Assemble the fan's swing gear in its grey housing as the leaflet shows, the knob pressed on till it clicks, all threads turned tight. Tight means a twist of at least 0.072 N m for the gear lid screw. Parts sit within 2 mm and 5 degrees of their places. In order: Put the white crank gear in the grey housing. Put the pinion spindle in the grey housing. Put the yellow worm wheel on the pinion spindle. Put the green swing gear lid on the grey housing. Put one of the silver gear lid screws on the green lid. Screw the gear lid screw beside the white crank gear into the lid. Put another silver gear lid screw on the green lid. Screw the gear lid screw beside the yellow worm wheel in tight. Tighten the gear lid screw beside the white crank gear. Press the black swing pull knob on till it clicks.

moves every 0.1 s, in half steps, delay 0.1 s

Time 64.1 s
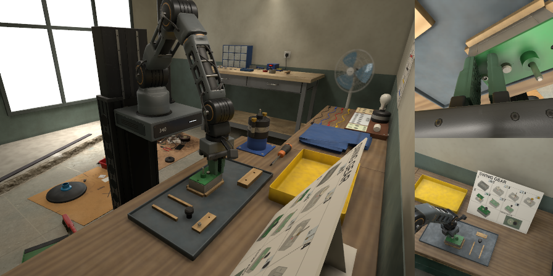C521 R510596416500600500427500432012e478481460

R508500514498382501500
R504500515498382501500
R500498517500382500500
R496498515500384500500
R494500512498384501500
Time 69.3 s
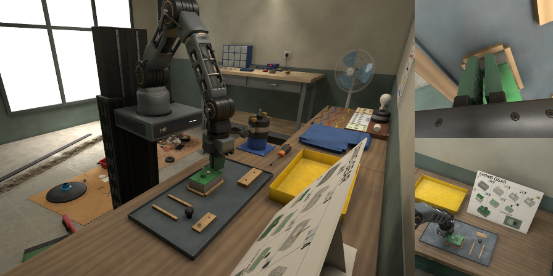C521 R511596421500600500555500416007e479480462

R501500484499616498500
R498500484499616498500
R495500486500616500500
R490500487500618500500
R490502490500610500510
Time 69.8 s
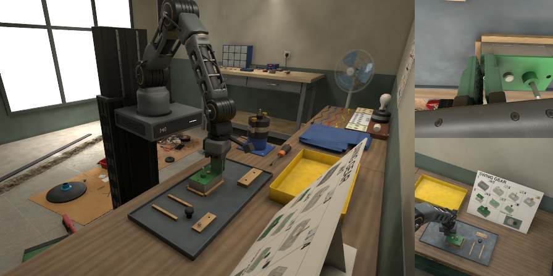C521 R511596417500600500450500413007e479481460

R492502493500568500506
R498500497500518500500
R504500502500458500500
R509502508500408500500
R510500513498386501500
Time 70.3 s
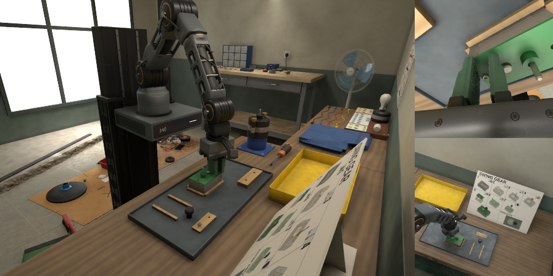C521 R510596416500600500427500432013e479481460

R508500514498384501500
R504500515500382500500
R499500516500384500500
R496500515500384500500
R494498512500384500500
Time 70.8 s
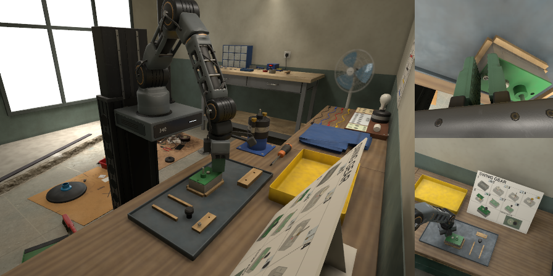C521 R511596420500600500518500402013e479480462

R491500512500384500500
R489500508500384500500
R488500507498384501500
R485500504498392501487
R491500502500430500500
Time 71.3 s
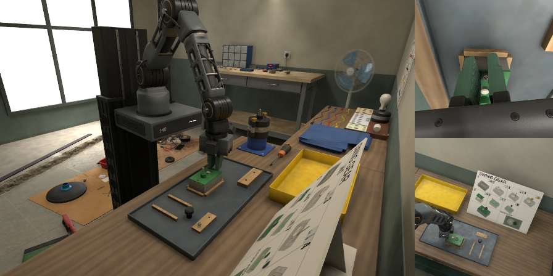C521 R509596423500600500596500471013e478478463

R496500501500472500500
R500500500500494500500
hold
hold
hold
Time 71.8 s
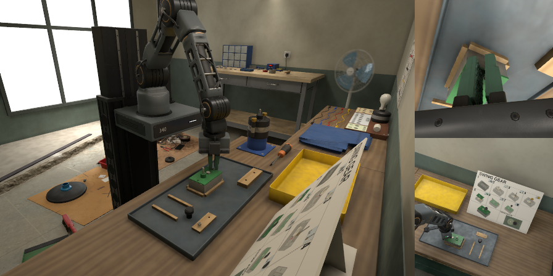C521 R507596423500600500600500503007e477478463

hold
R507500500500548500500
R513500498500598500500
R514500495500614500500
R513500490502616499500
R512500489500616497500
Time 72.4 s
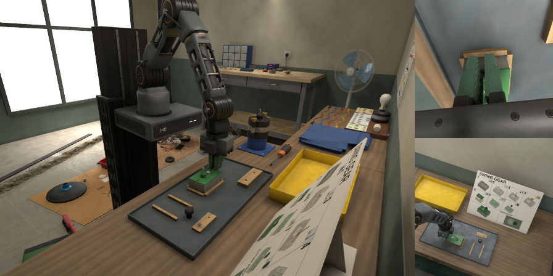C521 R510596422499600500579501439007e479479463

R508500487499618498500
R504500485500616500500
R501500484500616500500
R498500484500616500500
R495500484500618500500
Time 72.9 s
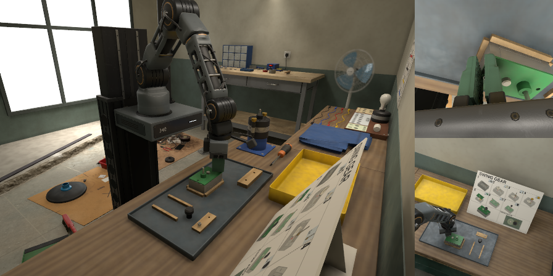C521 R511596419500600500480500402007e479481461

R490500487500616500500
R490500490500608500510
R492500493500570500506
R498500497500522500500
R504500502500464500500
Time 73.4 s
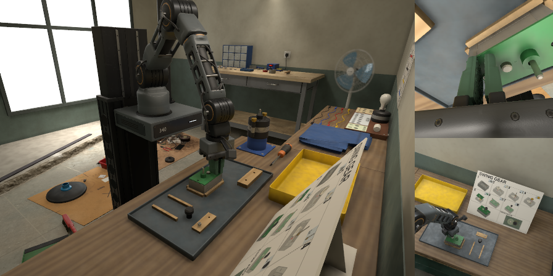C521 R509596416500600500413500451007e478481460

R508500507498420501500
R508502511498404501500
R507500512500400500500
R504500512500400500500
R502500513500400500500
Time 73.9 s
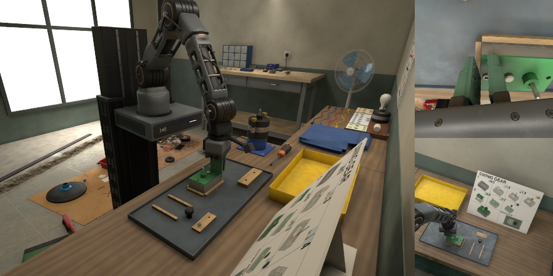C521 R511596418500600500471500404013e479481461

R500500513500402500500
R498498511500404500500
R496498511500402500500
R493500510500402500500
R490500510500400500500
